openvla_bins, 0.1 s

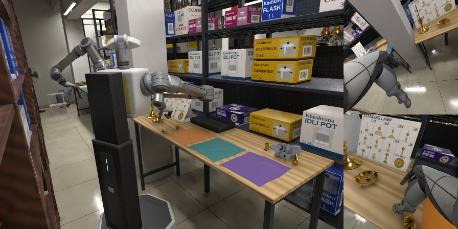R -61 30 1711, -21 78 59, 79 -21 57, 42, tips 12 10 134, 16 91 135, 7 47 81, -11 43 71. L -792 -132 1781, 6 96 28, -55 26 -79, 104, tips 9 10 133, 25 -112 135, 7 -113 135, -11 -113 131. Base. Camera 597, -6 -96 -28

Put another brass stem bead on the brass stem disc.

127 136 118 128 132 130 105 128 128 128 128 128 128 128 128 128 128 128 128 128 128 128 128 128 128 255 128 128 128 128 128 128 128 128 128 128 128 128 128 128 128
